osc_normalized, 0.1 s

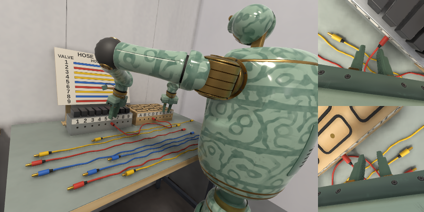R 576 -137 105, 25 -11 -96, -42 -91 0, 27. L 572 268 105, 23 9 -97, 45 -89 2, 27. Base. Camera -158 632 378, 71 -67 -23, -65 -74 15

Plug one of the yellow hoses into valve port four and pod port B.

[-0.014, -0.086, 0.003, 0.002, -0.001, -0.106, 0.52, -0.017, 0.022, 0.003, -0.006, 0.006, 0.115, 0.51, 0.000, 0.000, 0.000]
